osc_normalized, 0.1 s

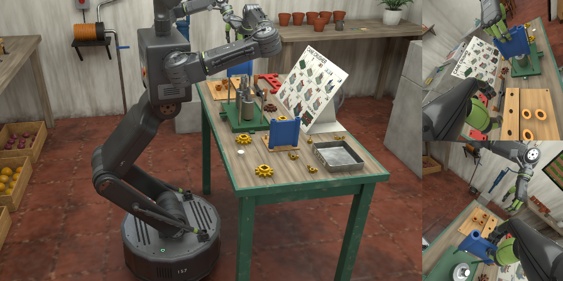R 388 104 1083, -2 0 -100, 14 99 -1, 6, tips 15 35 124, 25 56 125, 7 57 125, -10 43 56, -22 41 51. L 439 339 1060, -1 0 -100, -47 88 0, 45, tips 15 -17 124, 24 -77 125, 6 -77 125, -10 -40 66, -21 -39 60. Base. Camera -231 -1501 1615, 25 83 -50, 96 -29 0

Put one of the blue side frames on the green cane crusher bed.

[-0.003, -0.002, -0.030, 0.000, 0.000, 0.000, 1.00, 0.000, 0.000, 0.000, 0.000, 0.000, 0.000, 0.000, 0.000, 0.000, 0.000, 0.000, 0.000, 0.000, 0.000, 0.000, 0.000, 0.000, 0.000, 0.000, 0.000, 0.000, 0.06, 0.000, 0.000, 0.000, 0.000, 0.000, 0.000, 0.000, 0.000, 0.000, 0.000, 0.000, 0.000, 0.000, 0.000, 0.000, 0.000, 0.000, 0.000]
